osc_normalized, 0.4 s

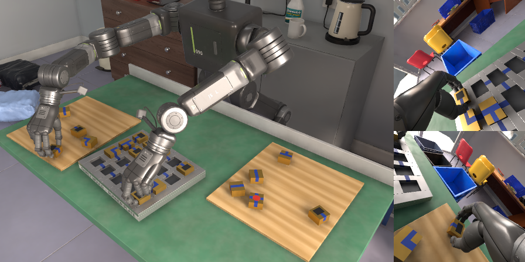R 739 -61 31, 0 0 -100, 87 50 0, 40, tips 15 19 124, 24 74 126, 6 74 125, -10 40 66, -21 39 59. L 685 302 43, 0 -1 -100, -100 2 0, 31, tips 15 -24 125, 23 -70 126, 6 -70 125, -10 -43 56, -22 -42 51. Base. Camera 1071 874 704, -59 -57 -57, -69 72 0

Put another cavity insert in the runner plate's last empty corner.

[0.000, 0.000, 0.000, 0.000, 0.000, 0.000, 0.36, 0.004, 0.040, -0.008, -0.002, -0.029, -0.005, 0.000, -0.026, -0.005, 0.000, 0.000, 0.000, 0.000, 0.000, 0.000, 0.000, 0.000, 0.000, 0.000, 0.000, 0.000, 0.19, -0.003, 0.058, 0.008, 0.003, -0.046, 0.004, 0.000, -0.042, 0.004, 0.000, 0.000, 0.000, 0.000, 0.000, 0.000, 0.000, 0.000, 0.000]
